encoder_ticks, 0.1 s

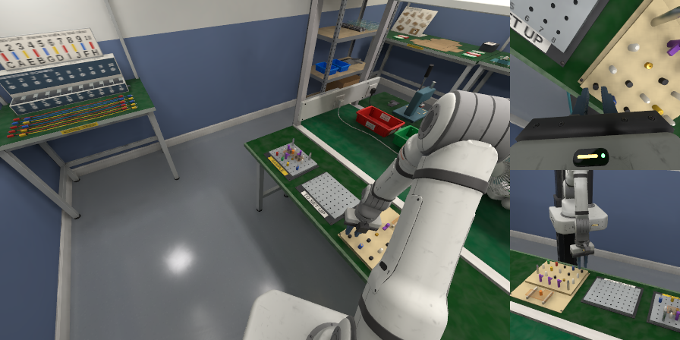R joints 8 40 123 0 18 -13, 484 -63 805, -1 0 -100, 8 -100 0, 22. Torso joints 518. Base. Camera 0 175 1551, 66 22 -72, 31 -95 0
2145,2502,3447,2052,2249,1899,22,518,0,0,2048

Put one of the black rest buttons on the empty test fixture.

2146,2521,3441,2052,2236,1897,22,518,0,0,2048
